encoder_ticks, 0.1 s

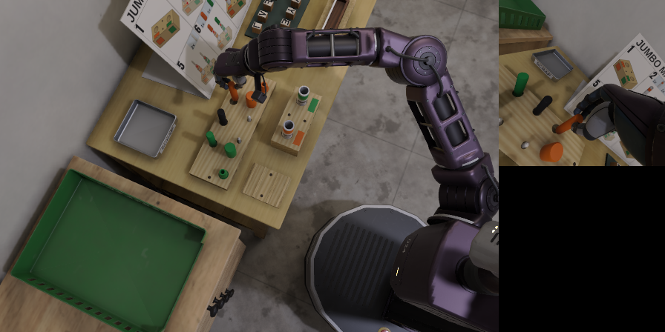R joints 126 34 -118 69 103 -62 27, 632 -192 115, 0 0 -100, 100 9 0, 11, tips 12 26 104, 20 49 106, 5 50 105, -8 34 53, -18 33 48. Torso joints 396. Base. Camera 412 137 920, 13 -21 -97, -91 -41 -3
3482,2434,707,2828,3222,1342,2354,11,12,26,104,20,49,106,5,50,105,-8,34,53,-18,33,48,396,0,0,2048

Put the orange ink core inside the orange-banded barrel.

3512,2413,738,2774,3246,1277,2318,0,14,32,103,19,44,104,5,48,104,-8,34,51,-18,34,46,396,0,0,2048
